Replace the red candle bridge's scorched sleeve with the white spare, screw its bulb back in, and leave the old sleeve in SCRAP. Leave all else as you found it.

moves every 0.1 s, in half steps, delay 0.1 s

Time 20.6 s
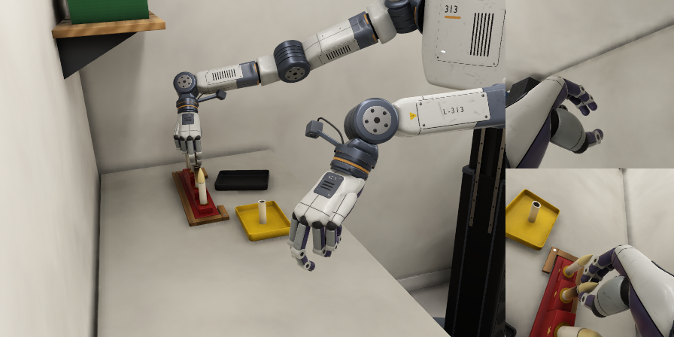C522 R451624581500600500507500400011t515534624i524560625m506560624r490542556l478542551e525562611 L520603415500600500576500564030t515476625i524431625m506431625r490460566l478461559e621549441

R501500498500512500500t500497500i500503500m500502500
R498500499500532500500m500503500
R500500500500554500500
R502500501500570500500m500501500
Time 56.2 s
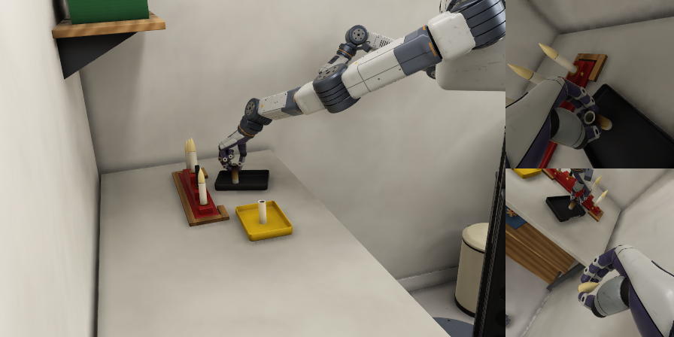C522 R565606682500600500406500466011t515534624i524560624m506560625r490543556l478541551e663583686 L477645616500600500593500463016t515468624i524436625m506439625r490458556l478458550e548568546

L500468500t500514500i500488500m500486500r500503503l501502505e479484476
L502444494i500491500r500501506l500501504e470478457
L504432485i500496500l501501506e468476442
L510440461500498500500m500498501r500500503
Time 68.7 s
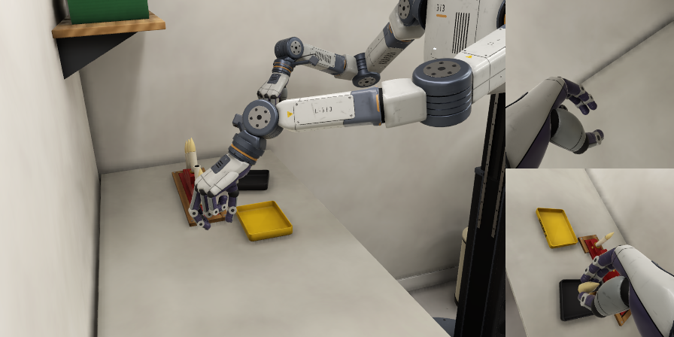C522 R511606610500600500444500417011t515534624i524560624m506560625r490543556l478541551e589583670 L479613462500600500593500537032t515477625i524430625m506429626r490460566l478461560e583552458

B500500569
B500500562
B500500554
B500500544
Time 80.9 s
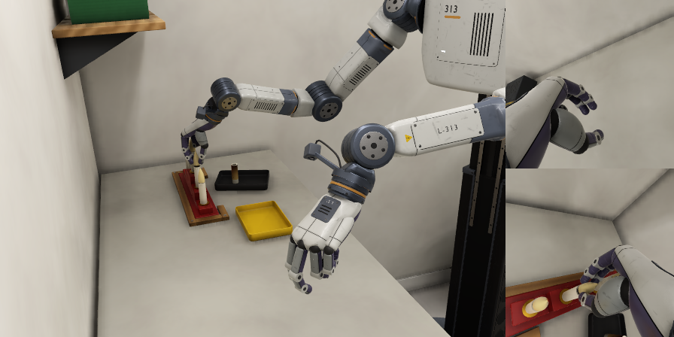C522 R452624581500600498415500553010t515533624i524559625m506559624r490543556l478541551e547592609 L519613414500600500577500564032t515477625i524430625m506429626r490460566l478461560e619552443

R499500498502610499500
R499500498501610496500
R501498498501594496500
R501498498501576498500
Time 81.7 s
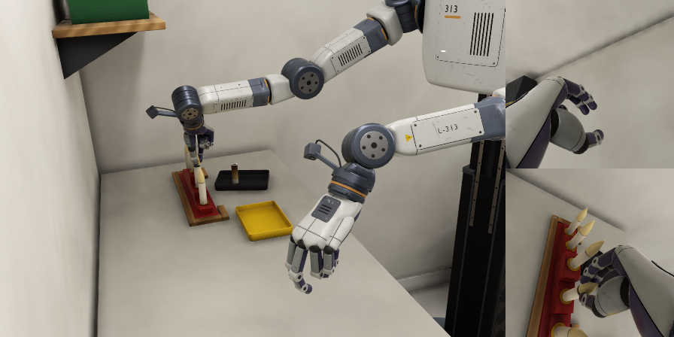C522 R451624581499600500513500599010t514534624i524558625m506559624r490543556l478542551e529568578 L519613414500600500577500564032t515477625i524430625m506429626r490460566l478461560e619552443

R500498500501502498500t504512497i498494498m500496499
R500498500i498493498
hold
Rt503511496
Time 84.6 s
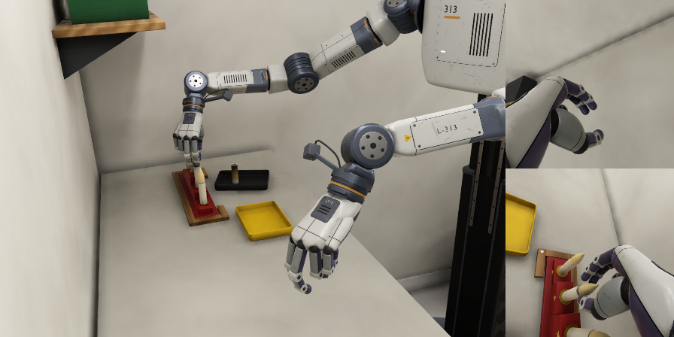C522 R451624581500600500487500401021t515529624i524565625m507565626r490541566l478539560e532572619 L519613414500600500577500564032t515477625i524430625m506429626r490460566l478461560e619552443

R501498498500464500500
hold
hold
hold
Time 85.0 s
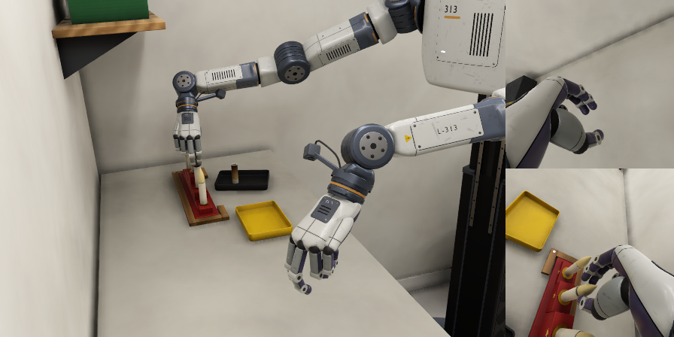C522 R451624580500600500508500400022t515528624i524565625m507565626r490541566l478539560e525562609 L519613414500600500577500564032t515477625i524430625m506429626r490460566l478461560e619552443

R499500502t500505500i500495500m500494500
R499502502
Rt500505500i500494500m500494500
Rt500503499i499499499m499500499
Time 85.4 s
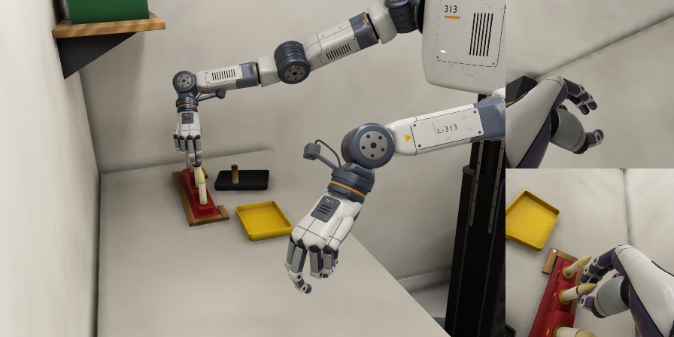C522 R451624581500600500508500400014t515531625i524560626m507560626r490541566l478539560e525562609 L519613414500600500577500564032t515477625i524430625m506429626r490460566l478461560e619552443

Rt501509497i499497499m499497498r500500498l501500498
R500502500500504500500t502516494i499495497m499494496r500500497
R498502499500524500500l501500497
R498500499500544500500t501511496i499496498m500496498r500500497
R501498498500558500500t501512496i499495498r500500497l501500498
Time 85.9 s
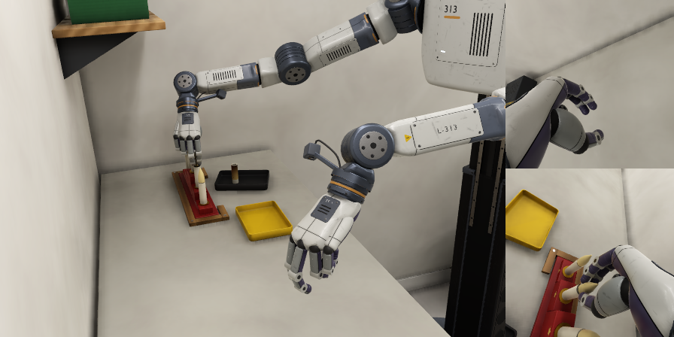C522 R451624581500600500502500400011t515533624i524560624m506559624r490541563l479539557e526565611 L519613414500600500577500564032t515477625i524430625m506429626r490460566l478461560e619552443

R501498498499570502500t501515495i499493498m500495498l500500498
R501500498499586502500r500500497l500500498
R501500498499602502500m500494498l500500498e564554556
R501500498498606499500t501516495i498493498r500501497l500501498
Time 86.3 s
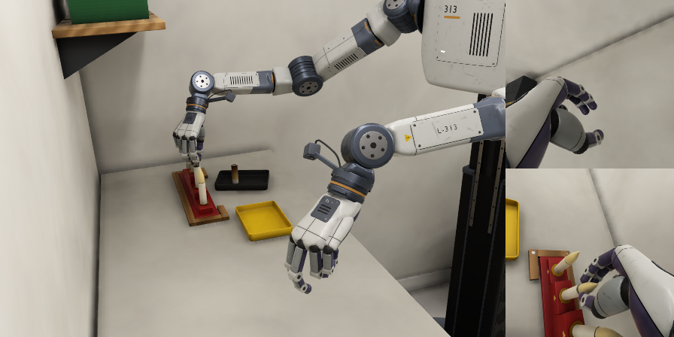C522 R451624581500600501457501410011t515534623i524560625m506559624r490540560l479539555e537577624 L519613414500600500577500564032t515477625i524430625m506429626r490460566l478461560e619552443

R501500498498608501500l500501498
R499500498498608501500r500501498l500501498e533542484
R499500498500610500500m500493497
R499500498500612500500
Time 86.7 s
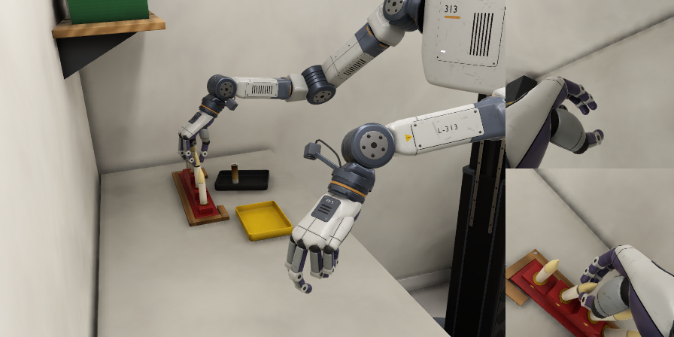C522 R452624581500600500408500460011t515534624i524560625m506560625r490541557l479541552e546585628 L519613414500600500577500564032t515477625i524430625m506429626r490460566l478461560e619552443

R498500499502612501500i499492497r499501499l500501499
R498500499502612499500
R498500499501612498500
R498500499501612498500
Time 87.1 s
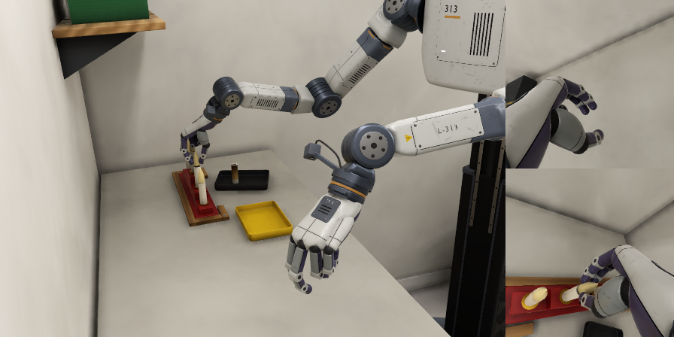C522 R452624581500600499406500534011t514533624i524559625m507560625r490542556l478542551e547592613 L519613414500600500577500564032t515477625i524430625m506429626r490460566l478461560e619552443

R498500499502612499500
R498500499503612497500
R498498499503604497500
R500498500502584499500
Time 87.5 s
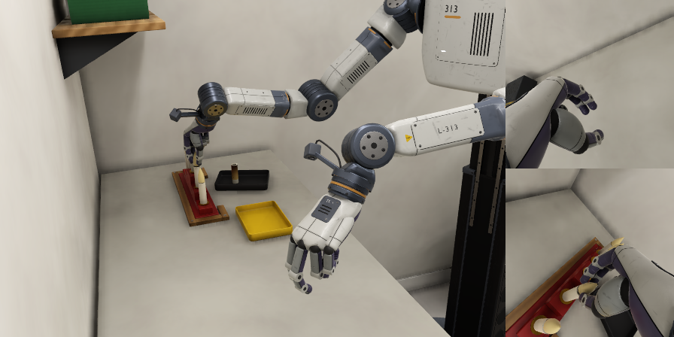C522 R451624581499600499455501589011t514533624i524559624m507559624r490542556l478542551e540586592 L519613414500600500577500564032t515477625i524430625m506429626r490460566l478461560e619552443

R500500500501568498500
R500500500501560498500t504516494i498494498r500501499
R500498500501548498500
R502498501501526498500
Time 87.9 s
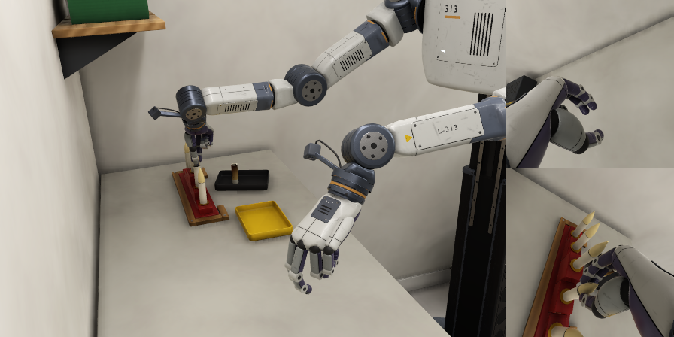C522 R451624581499600500504500600011t513533624i524559624m507560624r490542556l478542551e530571580 L519613414500600500577500564032t515477625i524430625m506429626r490460566l478461560e619552443

R500498500
hold
R500498500
Rt502513496i499494498m499495498
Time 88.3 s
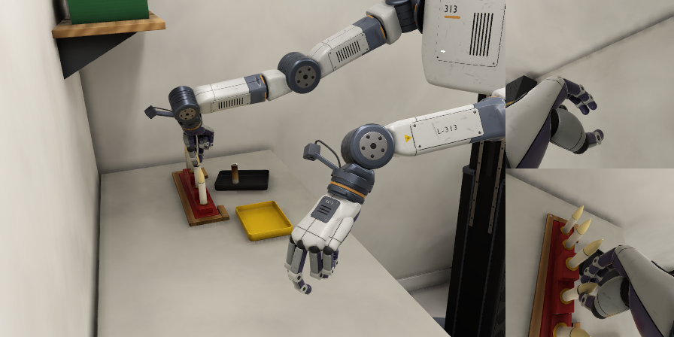C522 R451624581500600500515500599011t515533623i523559625m507560625r490543556l478542551e527563577 L519613414500600500577500564032t515477625i524430625m506429626r490460566l478461560e619552443

Rt501505499i500498499m500498499
Rt500499500i500501500m500501500
R500498500500496500500t500497500i500503500m501503500
R500500500500490500500m500502500
R500500500500472500500
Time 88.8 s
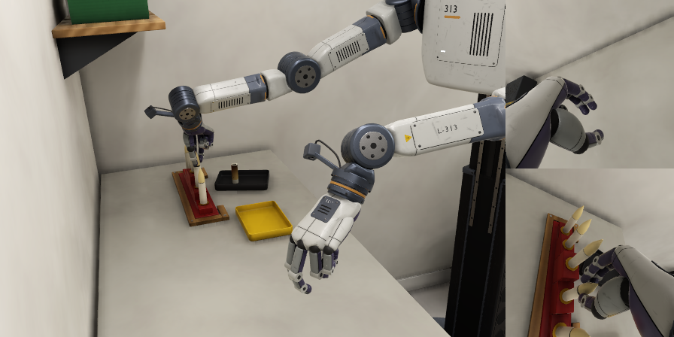C522 R451624581500600500515500599015t514531624i524561625m506561625r490543556l478542551e527564577 L519613414500600500577500564032t515477625i524430625m506429626r490460566l478461560e619552443

R500502500500452500500t500501500
R502502501500438500500t500501500
R502500501500424500500e547582566
R500500500500408500500
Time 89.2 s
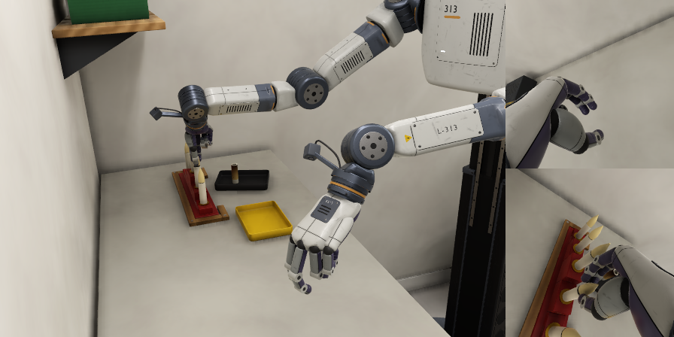C522 R451624581500600500487500599017t514531624i524562625m506562625r490543556l478542551e534577583 L519613414500600500577500564032t515477625i524430625m506429626r490460566l478461560e619552443

R500500500500396500500
R500500500500390500500
R500500500500390500500
R500500500498390499500e528512607
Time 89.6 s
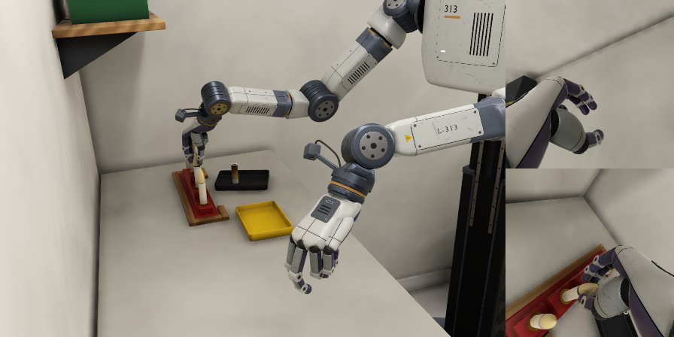C522 R451624581500600500428500570017t514531624i524562625m506562625r490543556l478542551e543590600 L519613414500600500577500564032t515477625i524430625m506429626r490460566l478461560e619552443

R500500500498392499500
R498498501498392499500
R498498501498392499500
R498498501496390499500
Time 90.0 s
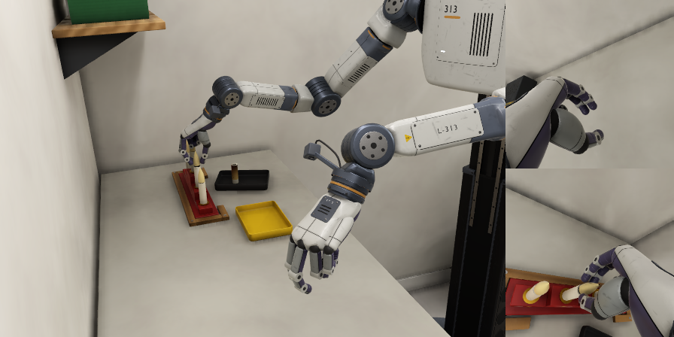C522 R452624581501600501400501503017t514531624i524562625m506563625r490543556l478542551e547590619 L519613414500600500577500564032t515477625i524430625m506429626r490460566l478461560e619552443

R498500501496392499500
R496498501496396501500
R496498501496396501500
R496498501496394499500
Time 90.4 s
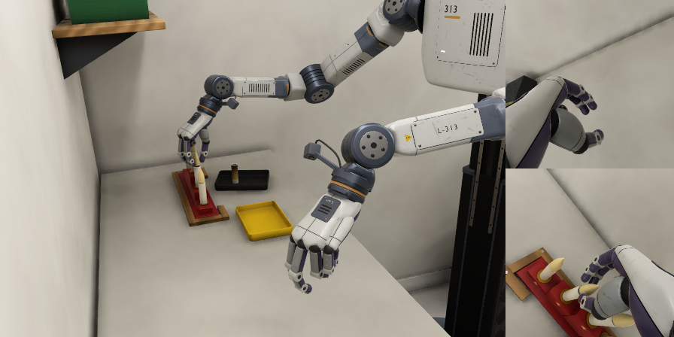C522 R452624580500600501424501435017t515531624i524562625m506563625r490543556l478542551e543582628 L519613414500600500577500564032t515477625i524430625m506429626r490460566l478461560e619552443

R496498501498402499500
R496496499498418499500
R498498499498432499500
R499498498499442498500t500501499
